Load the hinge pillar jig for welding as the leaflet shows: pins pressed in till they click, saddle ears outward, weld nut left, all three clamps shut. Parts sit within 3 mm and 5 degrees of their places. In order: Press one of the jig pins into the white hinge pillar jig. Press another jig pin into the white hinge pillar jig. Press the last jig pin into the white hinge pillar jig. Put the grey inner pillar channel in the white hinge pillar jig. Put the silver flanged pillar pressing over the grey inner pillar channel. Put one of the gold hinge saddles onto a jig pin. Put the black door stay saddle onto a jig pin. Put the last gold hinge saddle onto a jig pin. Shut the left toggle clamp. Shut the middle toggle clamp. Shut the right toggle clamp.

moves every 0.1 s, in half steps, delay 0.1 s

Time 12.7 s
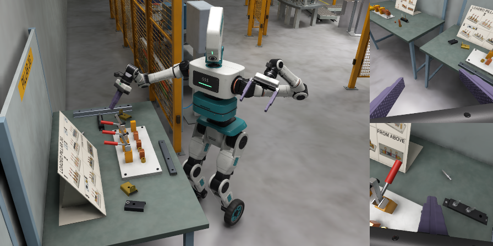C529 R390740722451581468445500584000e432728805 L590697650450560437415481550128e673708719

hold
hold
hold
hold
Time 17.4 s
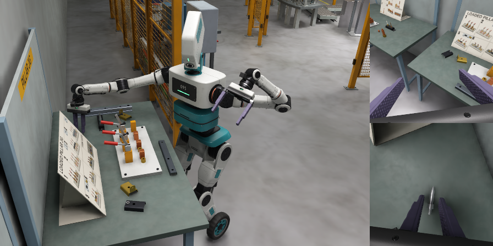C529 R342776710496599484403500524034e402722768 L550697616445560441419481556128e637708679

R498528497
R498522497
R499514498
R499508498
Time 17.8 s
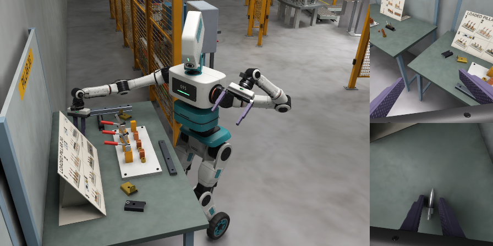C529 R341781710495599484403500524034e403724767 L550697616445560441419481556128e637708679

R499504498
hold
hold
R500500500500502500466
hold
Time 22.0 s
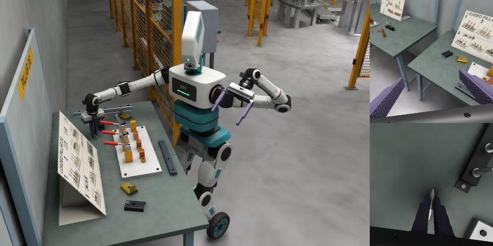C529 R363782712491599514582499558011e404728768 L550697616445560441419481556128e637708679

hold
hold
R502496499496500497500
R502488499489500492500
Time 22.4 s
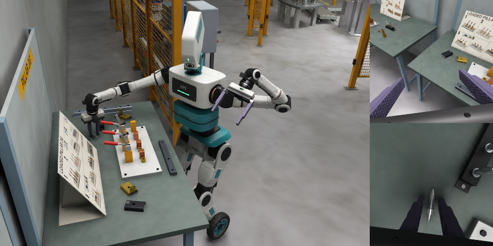C529 R363782712491599514582499558034e404728768 L550697616445560441419481556128e637708679

R500484500478500485500
R500482500464500476500
R500484500456500470500
R500488500449500466500
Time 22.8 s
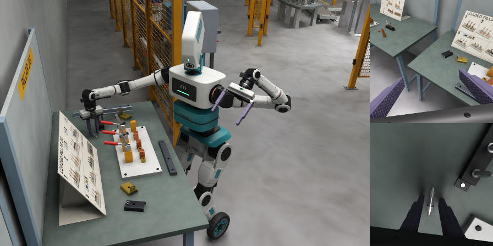C529 R363778712505600494582499558034e403728776 L550697616445560441419481556128e637708679

R501492497449500466500
R501496497450500468500
R501500497454500471500
R500504500462500473500
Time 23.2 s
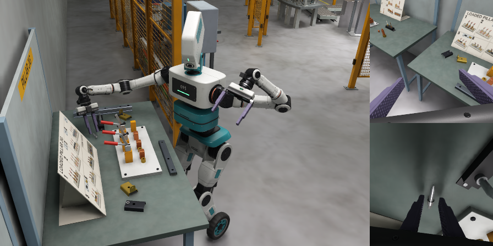C529 R363777711527589462581500558034e404730781 L550697616445560441419481556128e637708679

R500506500471500480500
R502506499479500487500
R502504499489500492500
hold
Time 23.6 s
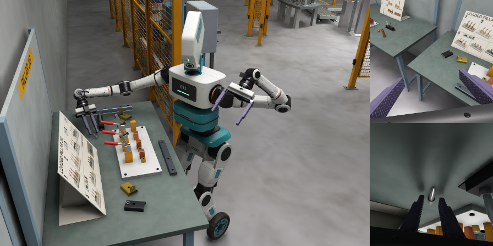C529 R363778711541572443581500558034e405732779 L550697616445560441419481556128e637708679

hold
hold
hold
R500508500
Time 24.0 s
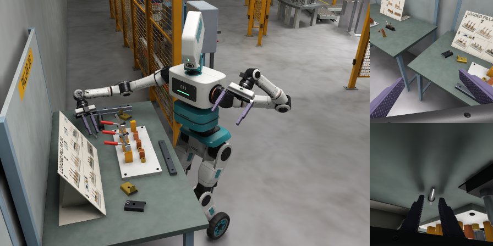C529 R363778711541570442581500558034e405732779 L550697616445560441419481556128e637708679

R501514497499502498500
R501514497
R500510500
hold
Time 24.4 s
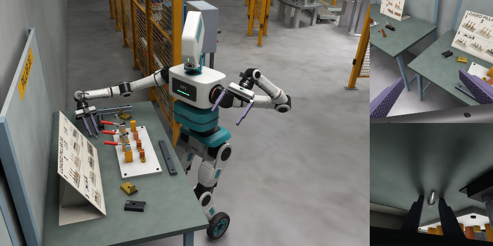C529 R363781711541570441582500557034e405733778 L550697616445560441419481556128e637708679

hold
R502500499500500500466
hold
R500500500
hold
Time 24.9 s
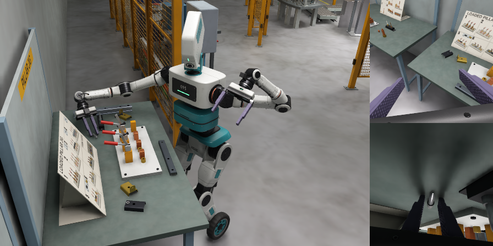C529 R364781711541570441582500557020e405733779 L550697616445560441419481556128e637708679

hold
hold
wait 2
R500472500
R503442501
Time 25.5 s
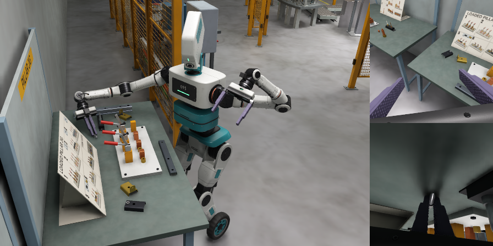C529 R364780711542570441582499557011e405733779 L550697616445560441419481556128e637708679

R518420508504496503500
R540414514507492505500
R564424524511486508500
R584442531515482510500
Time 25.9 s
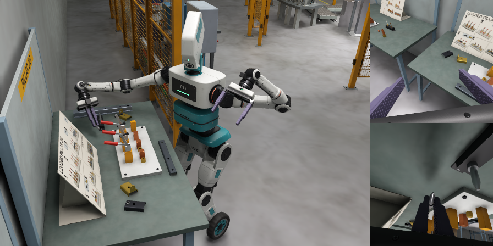C529 R369763713541574446580500560011e405730785 L550697616445560441419481556128e637708679

R596460536516480512500e515484569
R601470538516480512500e516478566
R601472538516478512500e513470557
R598472537517478514500e511462549
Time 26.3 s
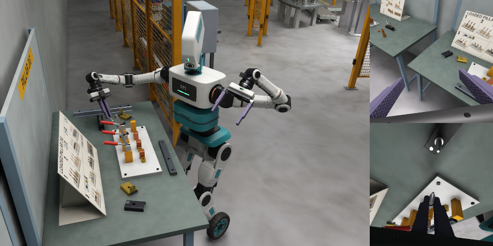C529 R393754722538585463569501573011e408724803 L550697616445560441419481556128e637708679

R599472530516476516500e506464531
R600472520518474520500e498474508
R598474500520470523500e481480469
R591478479520468528500e466478434
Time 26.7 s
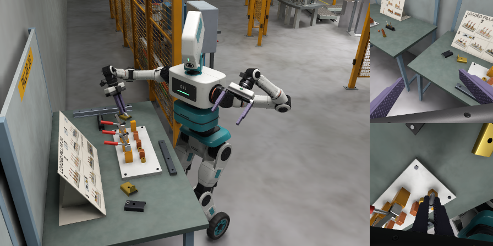C529 R414748727528594482554500584011e408718805 L550697616445560441419481556128e637708679

R578484455518466533500e457472398
R563490436518464536500e459458367
R548494418515464535500e470446354
R537498406510466535500e486434355
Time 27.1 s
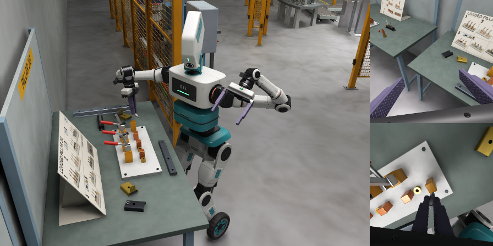C529 R429746714503600500530499596011e400709778 L550697616446560441419482556128e637708678

R529500399506468536500e507424364
R524502395504468537500e523412373
R522502394501468536500e540412382
R521500393499468535500e555412392
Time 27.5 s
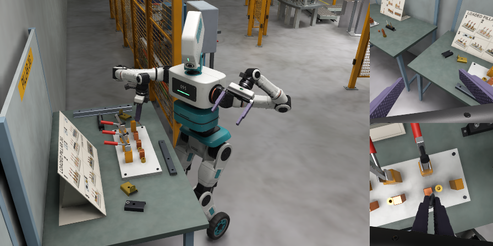C529 R435746692475597502506499600011e405690748 L550697616446560441419481556128e637708679

R522500392497468536500e569414398
R523498389495468537500e582422404
R524498386494468535500e582448413
R524498386492466534500
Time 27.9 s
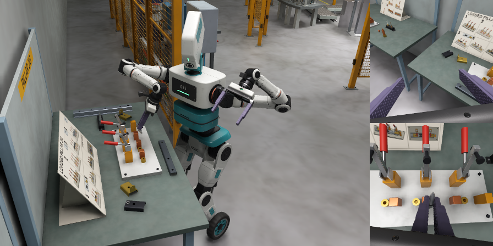C529 R439746671452587494486499599011e418677732 L550697616446560441419481556128e637708679

R526502385489466534500
R527510387486468533500
R524532400486472528500
R522554417489474522500e544548451
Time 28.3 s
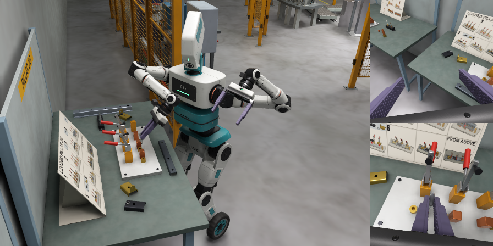C529 R445748648434571475463499593011e435675715 L550697616446560441419481556128e637708678

R515562448493484513500e525552466
R506556478496492505500
R503532494
R502510499
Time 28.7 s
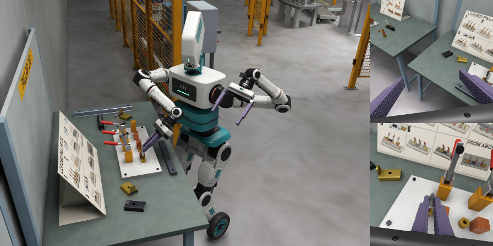C529 R447760638431563465454500589011e442685707 L550697616445560441419481556128e637708679

hold
hold
R501512497501500497500
R501522497500500496500
R501524497500500496500
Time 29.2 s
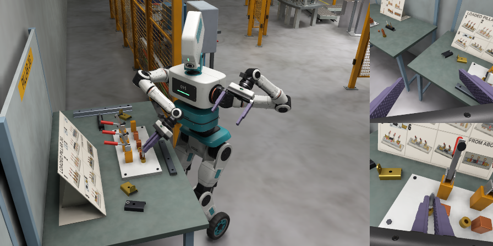C529 R447762638432565465454500589011e442687707 L550697616445560441419481556128e637708679

R499518498
R500518500
R502524499
R502528499
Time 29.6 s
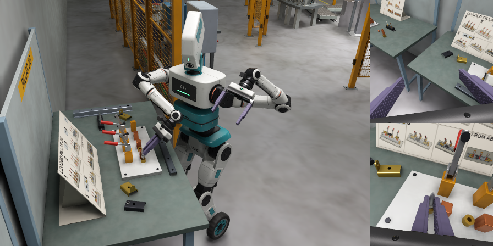C529 R447765638433565465455501589011e442688706 L550697616445560441419481556128e637708679

R502528499
R502526499
hold
hold
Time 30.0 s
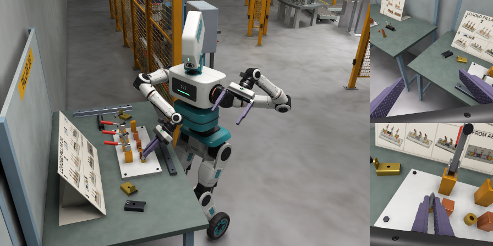C529 R447767638432564465455501589011e442690706 L550697616445559441419481556128e637708679

R503514501502500495510
R503510501502500495507
R503508501
hold
hold
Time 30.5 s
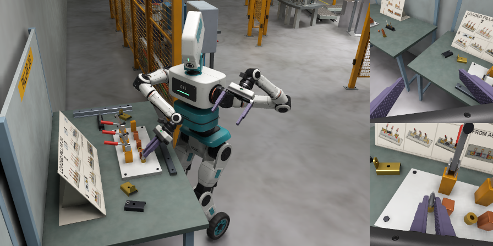C529 R448768638433565465455501589021e442690706 L550697616445560441419481556128e637708679

hold
hold
hold
R500472500
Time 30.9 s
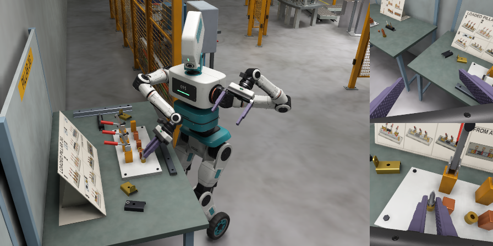C529 R447768638433566465455501589018e442690706 L550697616445560441419481556128e637708678

R498446505
R487436530501502497500
R475440557503502496503
R462456580504504495500
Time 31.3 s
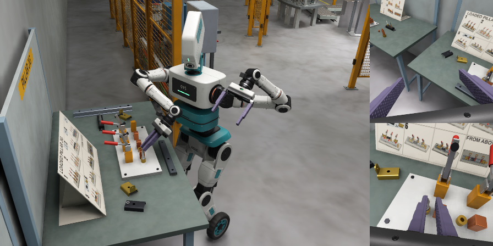C529 R446757642434567466455502589018e439684709 L550697616445560441419481556128e637708679

R457474592505504493500e438462566
R455484596505504493500
R454490599505506493500
R457492599505506493500
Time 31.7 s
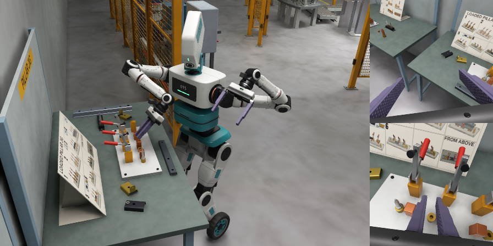C529 R435751665437572469457502590021e421675728 L550697616445559441419481556128e637708679

R456490598505506493503
R454488599505506493500e454486599
R451490598505506493500e460488609
R448490595505506493500e463498619
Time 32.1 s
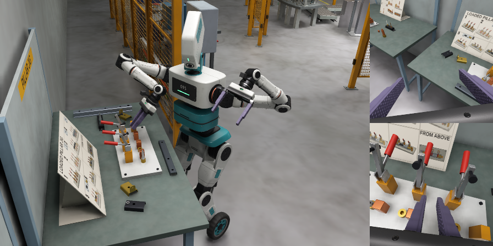C529 R426749683440575472460502592024e413673744 L550697616445560441419481556128e637708679

R444490593507504492503e470504628
R440488590505504493500
R438488587505506493500
R435490584505506493500
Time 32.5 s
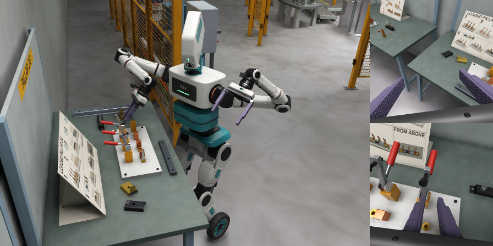C529 R411746706445580477463501593027e405676780 L550697616445560441419481556128e637708679

R433490581505506493500
R429488578505506493500
R424486574503504494504
R423488572503504494500
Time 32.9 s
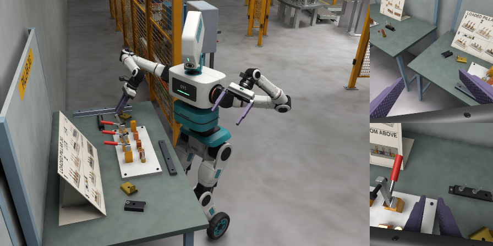C529 R398744720449584481466501594027e407684801 L550697616445560441419481556128e637708679

R423488572503504494505
R421486571503504494500
R421490571505506493506
R422500570505506493500
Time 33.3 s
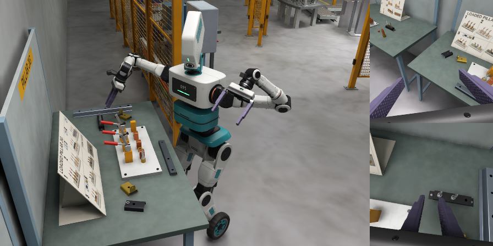C529 R378741738454588485469501595033e416698821 L550697616445560441419481556128e637708679

R427514566503504494500
R439544554503502496500
R454574541503502496500
R472594524502502499500
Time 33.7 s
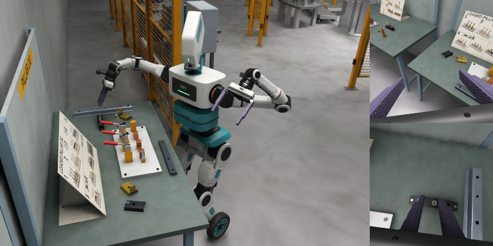C529 R365747749458590487471500596033e420702826 L550697616445560441419481556128e637708679

R488600511
R497584504
R502558499
R503530498
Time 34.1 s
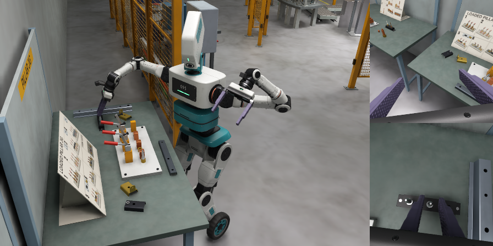C529 R363767752458590488472500596033e422705828 L550697616445560441419481556128e637708679

R502510499
hold
hold
R500500500500500500467
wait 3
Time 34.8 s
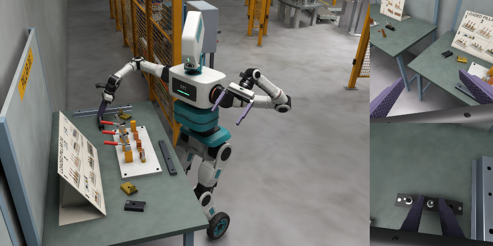C529 R363769751458590488472500596033e422705828 L550697616445560441419481556128e637708679

hold
hold
hold
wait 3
R500474500
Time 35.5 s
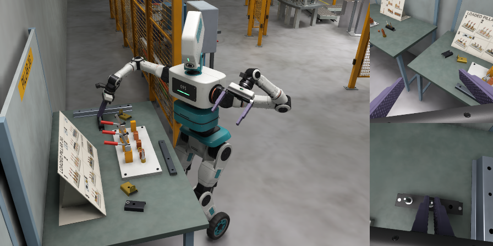C529 R363769751458590488472500596011e422705828 L550697616445560441419481556128e637708679

R503448496500498500500
R517430486500486500500
R534424470500474500500
R552432458502464499500
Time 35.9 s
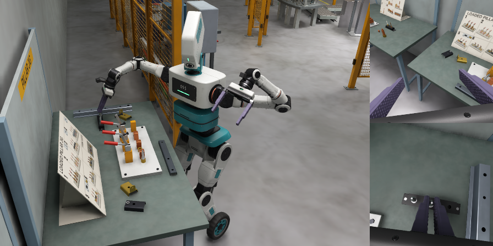C529 R367755748459590483462500592011e422705829 L550697616445560441419481556128e637708679

R562442447502454499500
R569452443500450500500
R569460443499450498500
R569468443499450498500
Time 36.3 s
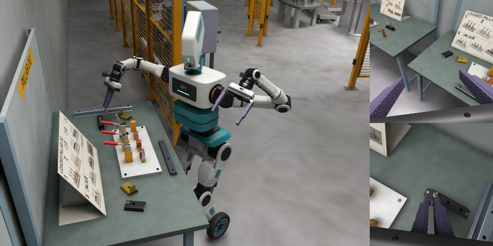C529 R380745738466590472435499576011e421703828 L550697616445560441419481556128e637708679

R569474443500450500500
R570480445500450500500
R571484447499452498500
R571492447499452498500
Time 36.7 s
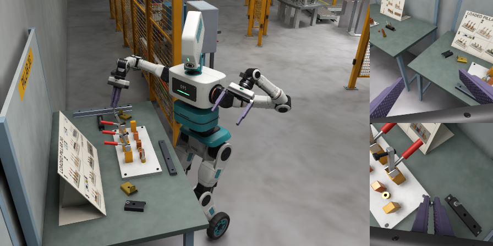C529 R395740726479590462412499547011e418700824 L550697616445560441419481556128e637708679

R571498447499450498500e484476475
R571504447499450498500
R569508448498450501500
R571522451500450500500
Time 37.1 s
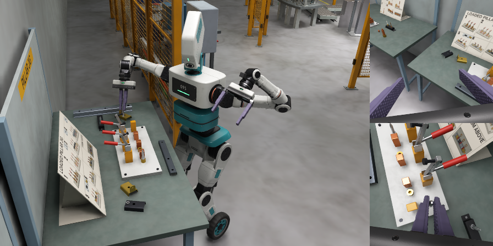C529 R413740714497590457400499506011e413695816 L550697616445560441419481556128e637708679

R570532452499452498500
R559554458499460498500
R546570468499468498500
R527566483497482499500
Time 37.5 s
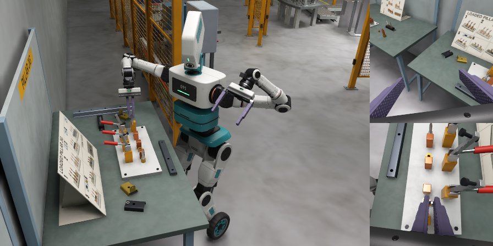C529 R425749705510590458403500477011e409693809 L550697616445560441419481556128e637708679

R510552494498494501500
R502530499
hold
R498500501
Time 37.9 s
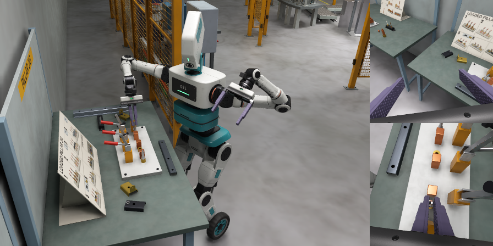C529 R428759704512590458404499472011e407696806 L550697616445560441419481556128e637708679

hold
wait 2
R500506500e501492502
R500514500e500498500
R500516500e499504498
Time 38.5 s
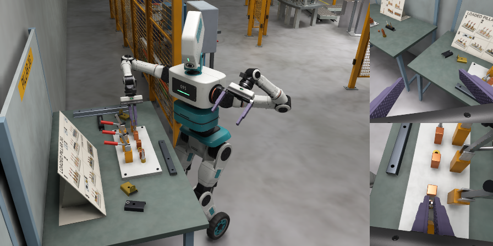C529 R428760704512590458404499472011e407695806 L550697616445560441419481556128e637708679

R500516500
R500518500
R500520500
R500526500
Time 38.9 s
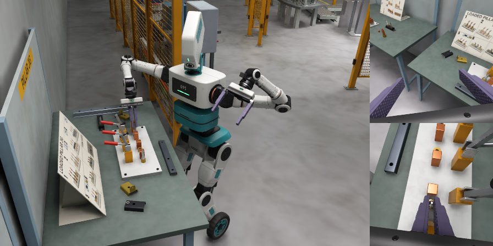C529 R428763704512590458404499472011e407696806 L550697616445560441419481556128e637708678

R500526500
R498524501
hold
R499516503503500498500
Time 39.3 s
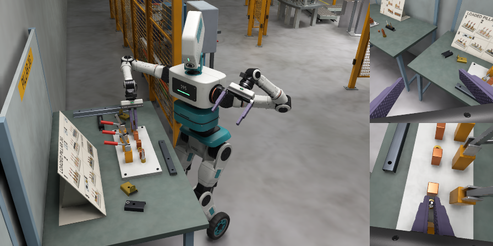C529 R428765704512589457404499472011e407697806 L550697616445559441419481556128e637708679

hold
hold
R501510502503500501510
R502506503503500501507
